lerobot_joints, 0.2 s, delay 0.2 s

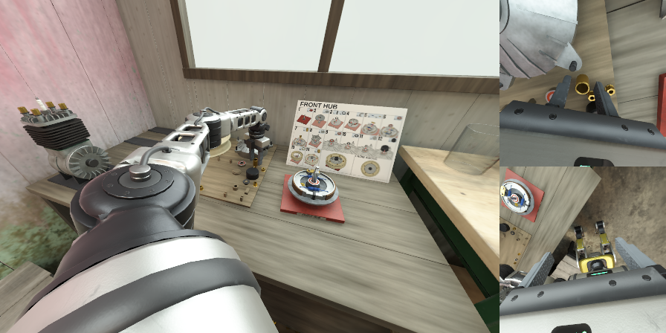R joints 163 -9 -133 53 -7 108 -135, 341 25 488, 0 0 -100, 0 -100 0, 110. L joints 77 65 -83 41 90 -83 -13, 439 624 37, 0 1 -100, 20 -98 -1, 42. Torso joints 358. Base. Head 60 35. Camera 85 76 450, 42 71 -57, 86 -51 0
{"right_j1.pos": 162.8, "right_j2.pos": -8.9, "right_j3.pos": -133.2, "right_j4.pos": 53.2, "right_j5.pos": -6.9, "right_j6.pos": 108.4, "right_j7.pos": -135.1, "right_grip.pos": 100, "left_j1.pos": 76.8, "left_j2.pos": 65.4, "left_j3.pos": -83.0, "left_j4.pos": 40.8, "left_j5.pos": 89.9, "left_j6.pos": -82.6, "left_j7.pos": -13.4, "left_grip.pos": 38, "t1.pos": 358.4, "forward.pos": 0.0, "left.pos": 0.0, "turn_left.pos": 0.0, "pan.pos": 59.6, "tilt.pos": 34.5}

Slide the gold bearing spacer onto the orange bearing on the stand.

{"right_j1.pos": 162.8, "right_j2.pos": -8.9, "right_j3.pos": -133.2, "right_j4.pos": 53.2, "right_j5.pos": -6.9, "right_j6.pos": 108.4, "right_j7.pos": -135.1, "right_grip.pos": 100, "left_j1.pos": 76.8, "left_j2.pos": 65.3, "left_j3.pos": -82.9, "left_j4.pos": 40.7, "left_j5.pos": 89.9, "left_j6.pos": -82.6, "left_j7.pos": -13.4, "left_grip.pos": 2, "t1.pos": 358.4, "forward.pos": 0.0, "left.pos": 0.0, "turn_left.pos": 0.0, "pan.pos": 59.5, "tilt.pos": 34.5}
